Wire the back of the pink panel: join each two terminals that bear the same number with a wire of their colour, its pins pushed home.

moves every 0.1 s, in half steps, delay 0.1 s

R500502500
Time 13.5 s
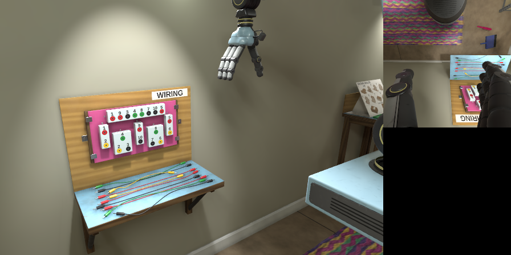C517 R554526516500600500413500451152t500408676i530590678m500590678r470590678e622432426

E509504
E532515
E565530
E600546
E628559
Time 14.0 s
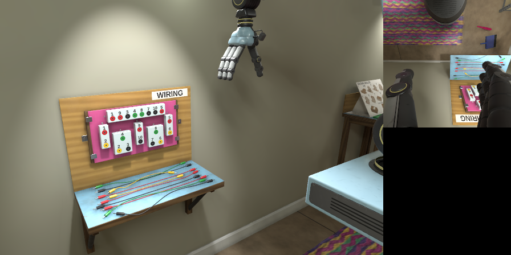C517 R554526516500600500413500451152t500408676i530590678m500590678r470590678e622432426

E644566
E647568
E636562
E611551
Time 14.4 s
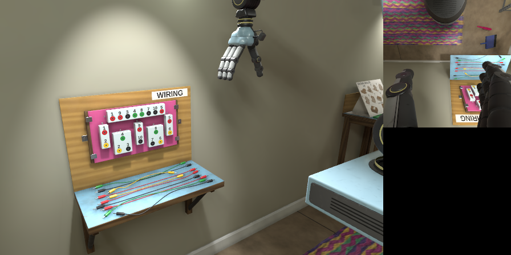C517 R554526516500600500413500451152t500408676i530590678m500590678r470590678e622432426

E575535
hold
hold
hold
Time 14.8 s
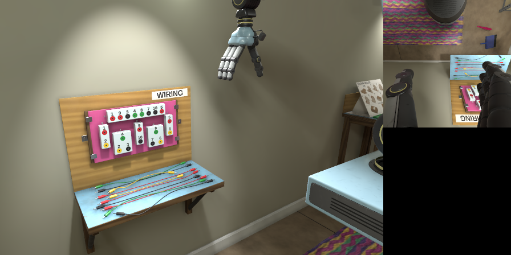C517 R554526516500600500413500451152t500408676i530590678m500590678r470590678e622432426

hold
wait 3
Ri500503499r500503499
Ri500513494r500513494
Ri500520490r500520490
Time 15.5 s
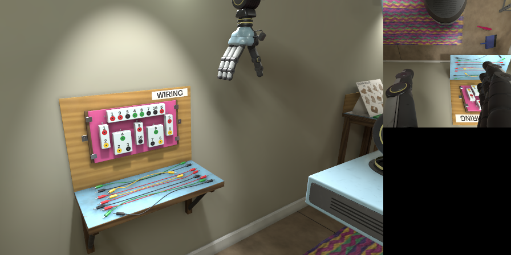C517 R554526516500600500413500451152t500408676i530592678m500590678r470592678e622432426

Ri500528483r500528483
Ri500522485r500522485
Ri500512491r500512491
Ri500506495r500506495
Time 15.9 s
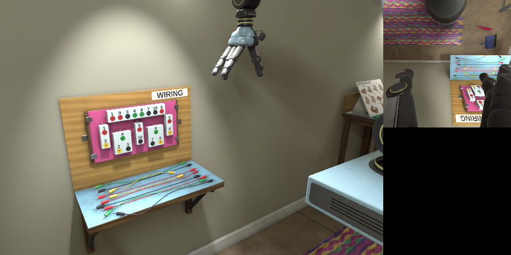C517 R554526516500600500413500451152t500407676i530621661m500590678r470621661e622432426

Ri500503497r500503497
hold
R495500495t500504500m500497500
R488498489502500502500t500507500m500493500
R472494476505500503500t500510500m500490500
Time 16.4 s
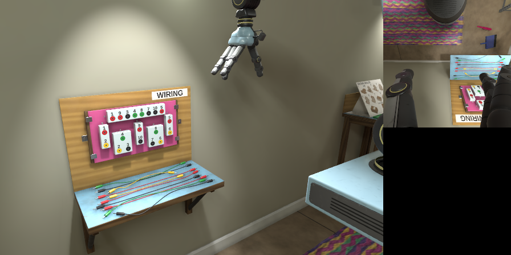C517 R553526516500600500413500451152t500408676i530621660m500589678r470621660e622432426

R459490461509500504500t500510499m500490499
R442484446513498507500t500510499m500490499
R427482435515498509500t500508500m500490500
R422480431516498509500t500507500m500490500
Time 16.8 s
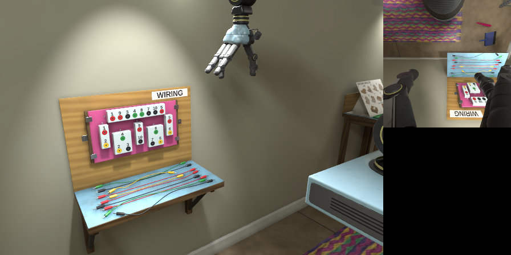C517 R545524509497600506413500451132t500421676i530621660m500576678r470621660e623431421

R418480429516498509500t500506500m500489500
R418478429516498511500t500507500m500489500
R418478429516498511500t500507500m500489500
R418480429516498511500t500508500m500489500
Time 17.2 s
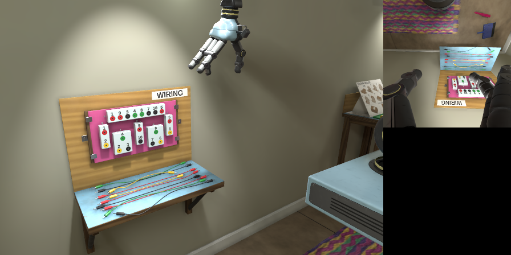C517 R529519495490598517413500450111t500428676i530621660m500563678r470621660e624430412

R416480428516498511500t500508500m500488500
R418478429516498511500t500509499m500488497
R420478429516498509500t500509500m500488492
R420480429516498509500t500509500m500489488
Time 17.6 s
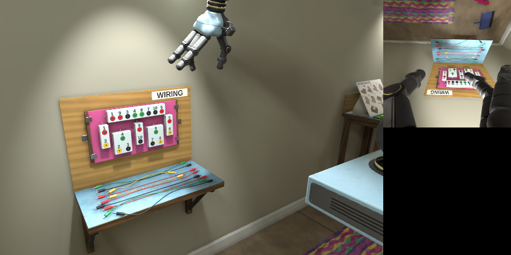C517 R512514481483594528414500449089t500437676i530621660m500549677r470621660e624429408

R418482429516498511500t500509500m500490485
R425482434514498511500t500509500m500490490
R436484442513498509500t500510496m500490494
R451488460509498506500t500510491m500490499
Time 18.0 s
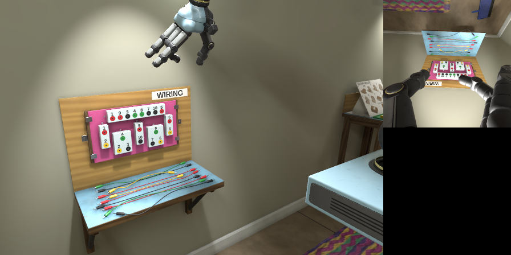C517 R495510467477590538414500449064t500447676i530621660m500534662r470621660e621430407

R467494473505498505500t500511486m500494499
R483498484504498503500t500510485m500495500
R495500493t500510490m500495500
Rt500509495
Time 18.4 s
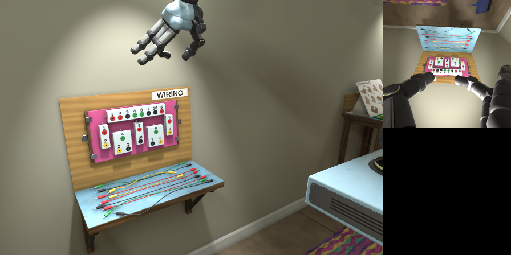C517 R487508461474587542415500448040t500461663i530621660m500525660r470621660e617430408

Rt500507499
Rt500506500
Rt500506501
Rt500506500
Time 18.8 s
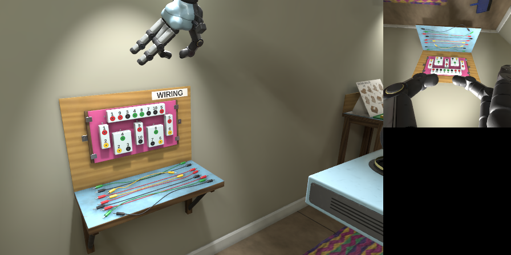C517 R487507460474587543415500448027t500470658i530621660m500521660r470621660e618430408

R502504502
Rt500501499i500503497m500497499r500503497
Rt500503498i500500499m500492496r500500499
Rt500499500i500504496m500500499r500504496
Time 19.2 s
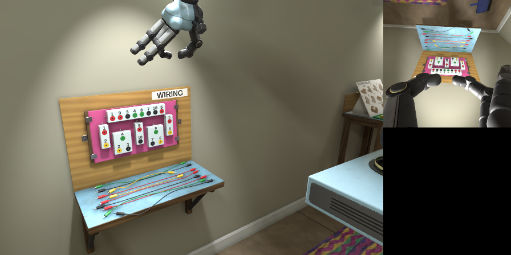C517 R487508461474587543415500448022t500475658i530621660m500521660r470621660e618430408

Rt500501501i500505496m500503501r500505496
R500502498i500508493r500508493
Ri500505496r500505496
R498502498 B500500498
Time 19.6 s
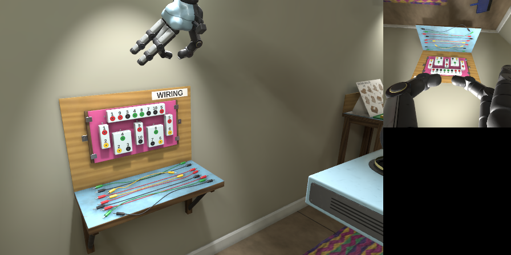C517 R487508460474587543415500448021t500476658i530623658m500520659r470623658e618430408

R498502498 B500500497
R498502498 B500500495
R499502494500498500500 B500500494
R498502491 B500500493
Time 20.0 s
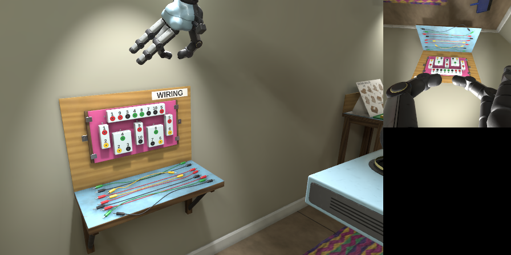C517 R488508461474587543415500448021t500477658i530625657m500521660r470625657e618430408

R494502489500498500500 B500500492
R492502486500498500500 B500500490
R493502483500496500500 B500500489
R493502481500496500500 B500500488
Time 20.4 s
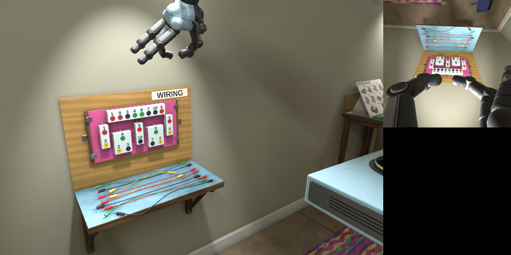C517 R488508462475587543414500449021t500477658i530625657m500521660r470625657e618430409

R490502476500496500500 B500500488
R488502474500496500500 B500500486
R486502472500494500500 B500500485
R488502472500494500500 B500500484
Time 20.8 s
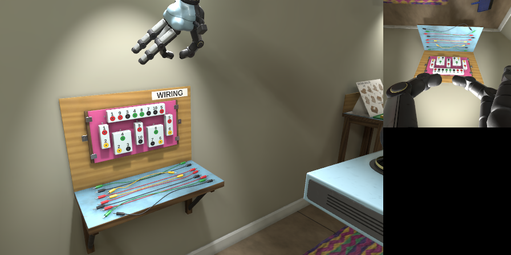C517 R489508463475587543414500449021t500477658i530625657m500521660r470625657e618430409

R486502470500494500500 B500500483
R484502466500494500500 B500500482
R483502464500494502500 B500500481
R481502460500492502500 B500500480
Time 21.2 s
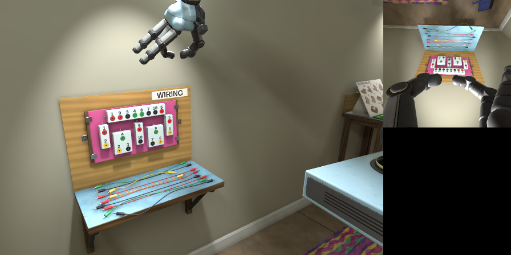C517 R489508465475587544414501450021t500477658i530625657m500521660r470625657e618430410

R481502459500492500500 B500500479
R480502457500492500500 B500500479
R480502457498492500500 B500500478
R479502453498492500500 B500500477
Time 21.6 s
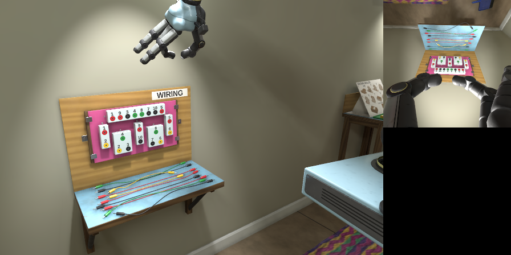C517 R490508465475586544413500450021t500477658i530625657m500521660r470625657e619431411

R476502454500490500500 B500500476
R474502450500490500500 B500500476
R475500449500490500500 B500500476
R476502449500490500500 B500500475
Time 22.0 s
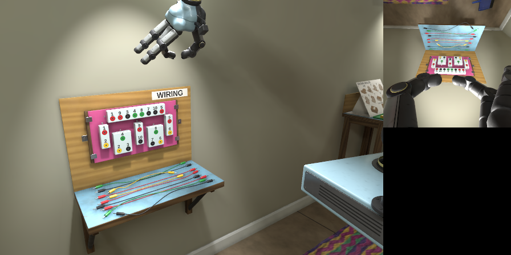C517 R490508466475587544413500450021t500477658i530625657m500521660r470625657e619431413

R475502445500490500500 B500500474
R474502446500490500500 B500500474
R475502446500490500500 B500500474
R474502445500490500500 B500500473
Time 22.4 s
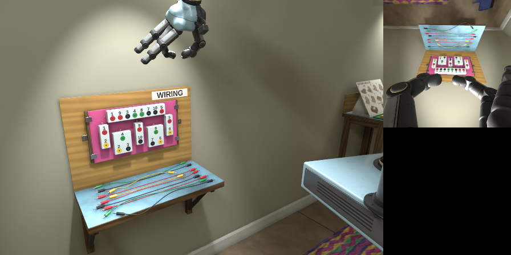C517 R490508466476587544413501451021t500477658i530625657m500521660r470625657e620431414

R472502443498490500500 B500500473
R473502441498490500500 B500500473
R472502442500488500500 B500500474
R472502440500488502500 B500500473
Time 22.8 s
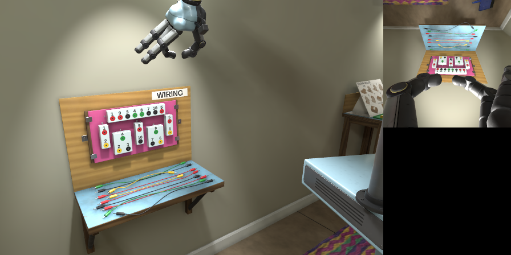C517 R491508467476587544413500451021t500477658i530625657m500521660r470625657e620431416

R471502441500488502500 B500500473
R472502443500490500500 B500500473
R473502443500490500500 B500500474
R472502441498490501500 B500500474
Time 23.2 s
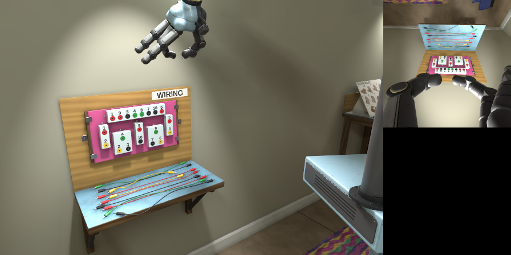C517 R490508467476586544413500451021t500477658i530625657m500521660r470625657e620432417

R473502441498488501500 B500500474
R472502444500488500500 B500500474
R473502444500490500500 B500500474
R474500443500490500500 B500500475
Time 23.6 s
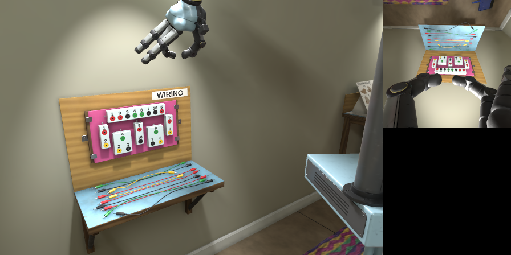C517 R490508466476587544413500451021t500477658i530625657m500521660r470625657e621432419

R473502444500490500500 B500500476
R474502446500490500500 B500500477
R475502445500490500500 B500500477
R477502447498490501500 B500500477
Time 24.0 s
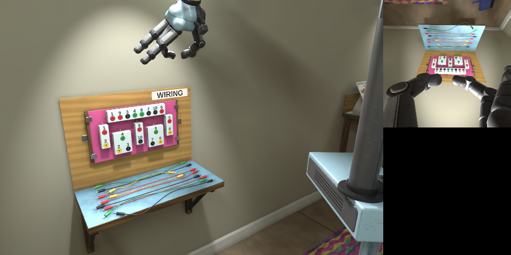C517 R490508466476587544413501451021t500477658i530625657m500521660r470625657e621433420

R477502449498490501500 B500500478
R475502452500490500500 B500500479
R476502452500490500500 B500500480
R478502453500492500500 B500500481
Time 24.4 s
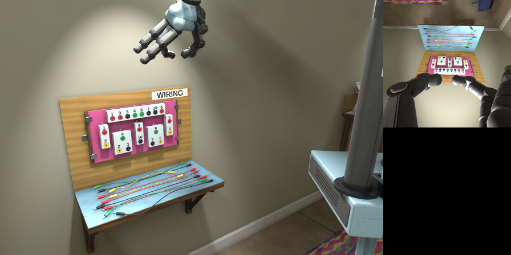C517 R490508465475587543413500450021t500477658i530625657m500521660r470625657e621433421

R479502457500492500500 B500500482
R480500459501492502500 B500500483
R480502461498492501500 B500500483
R484502461498492501500 B500500484
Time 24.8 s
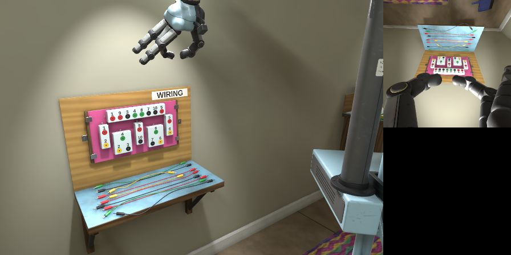C517 R489508464475586544414500450021t500477658i530625657m500521660r470625657e621433422

R484502465500494500500 B500500486
R484502465500494500500 B500500487
R485502465500494500500 B500500488
R488502470500494500500 B500500489
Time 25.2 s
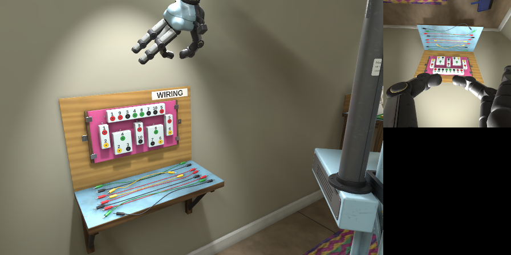C517 R489508463475587543414500449021t500477658i530625657m500521660r470625657e621434423

R489502472500494500500 B500500490
R488502474 B500500491
R488502479500496500500 B500500493
R490502482500496500500 B500500494
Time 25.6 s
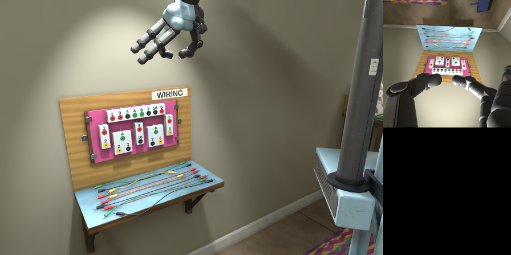C517 R488508462474587543414500448021t500477658i530625657m500521660r470625657e620434424

R493502483 B500500495
R495502486500498500500
R496500488 B500500498
R498500490500498500500
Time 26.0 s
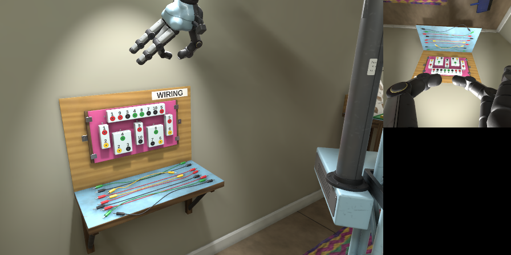C517 R487508461474587543415500448021t500477658i530625657m500521660r470625657e620434424

R497502492
R497502495
R498502497
hold
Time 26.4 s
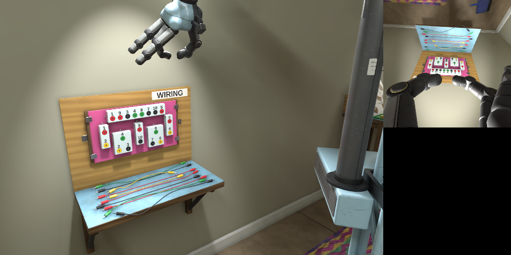C517 R487508459474587543415500447021t500477658i530625657m500521660r470625657e620434424

hold
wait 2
R500500500
Re503512498
Re502524496
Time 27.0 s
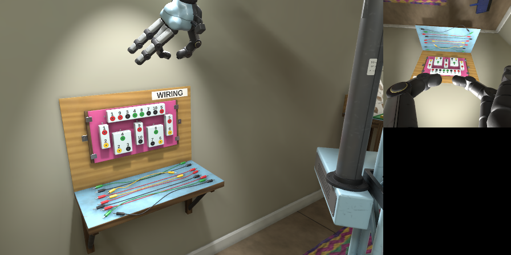C517 R487508459474587543415500447021t500477658i530625657m500521660r470625657e620434424

Re504534495
Re504534495
Re503534498
R502502499e502530499
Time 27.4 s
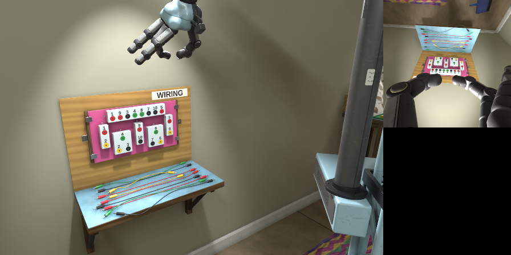C517 R487508459474587543415500447021t500477658i530625657m500521660r470625657e620440423

Re502522499
hold
hold
hold
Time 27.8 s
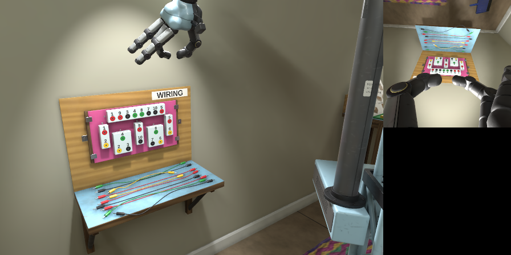C517 R487508459474587543415500447021t500477658i530625657m500521660r470625657e620445423

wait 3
R500502500
Re500508500
hold
hold
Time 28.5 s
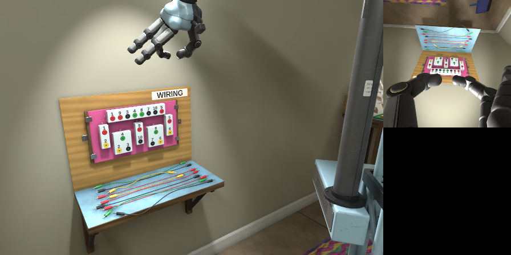C517 R487508459474587543415500447021t500477658i530625657m500521660r470625657e620445423

hold
hold
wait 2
Re499506498
hold
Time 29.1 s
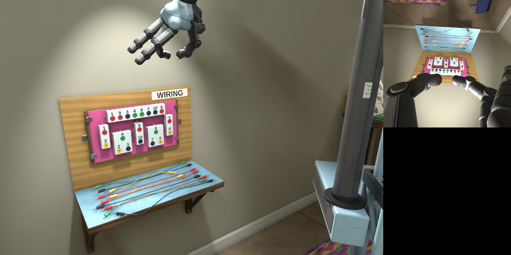C517 R487508459474587543415500447021t500477658i530625657m500521660r470625657e620445423

hold
hold
hold
hold
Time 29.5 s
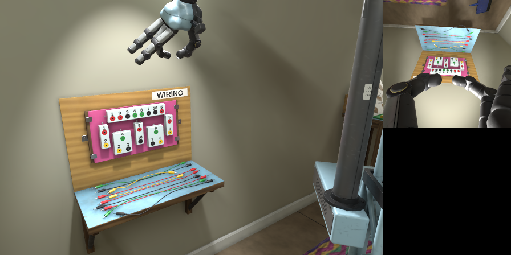C517 R487508459474587543415500447021t500477658i530625657m500521660r470625657e620446423

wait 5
R500508503
R495518511
R489532522501502502500
R484546533501504502500
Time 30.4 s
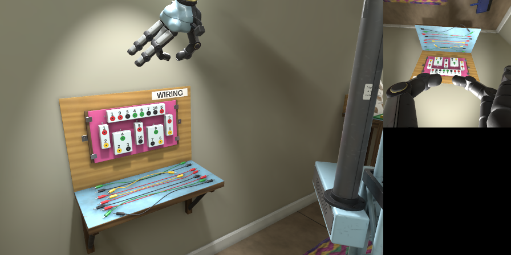C517 R486510460474587543415500447021t500477658i530625657m500521660r470625657e620446424

R481560540503504500500
R479576546503504500500
R474590550501504502500
R472600551502504503500
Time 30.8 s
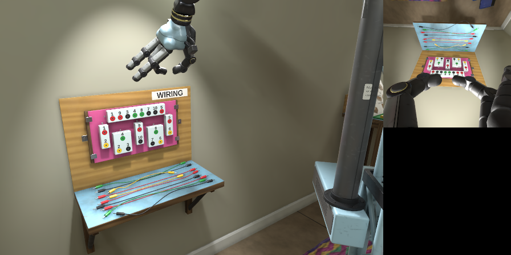C517 R482523469475586545413501450021t500477658i530625657m500521660r470625657e615449429

R475610552
R476620549
R478626545501500502500
R480630538
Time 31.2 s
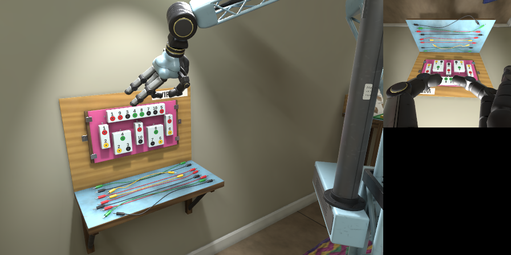C517 R476545479475585546412501452021t500477658i530625657m500521660r470625657e606455438

R485630530
R490628524500496500500
R494622519e462538536
R496614512497496500500e467536533
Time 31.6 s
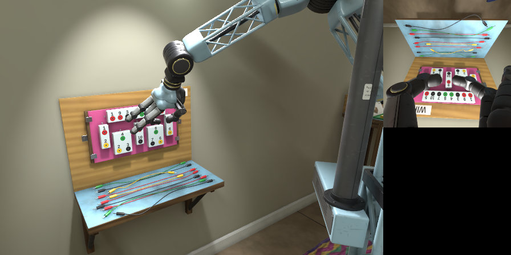C517 R473571486475585546413501451021t500477658i530625657m500521660r470625657e596462445

R500602507497496500500e469532526
R501588502497496500500
R503572500498496501500
R504554499497496500500
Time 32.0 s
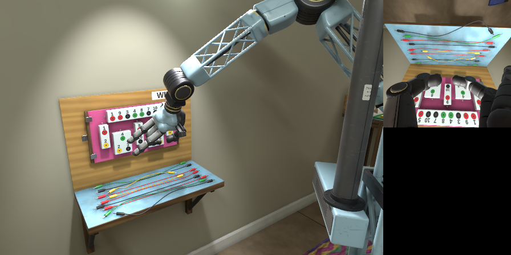C517 R473591487475586544414501449021t500477658i530625657m500521660r470625657e589469451

R504534499
R502516499
hold
hold
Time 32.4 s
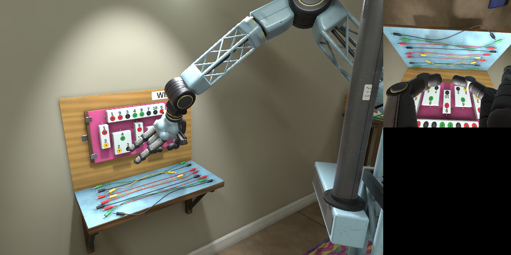C517 R473597487474587543415500448021t500477658i530625657m500521660r470625657e586472453

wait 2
E501496
E507479
E515450
E523424
E526413
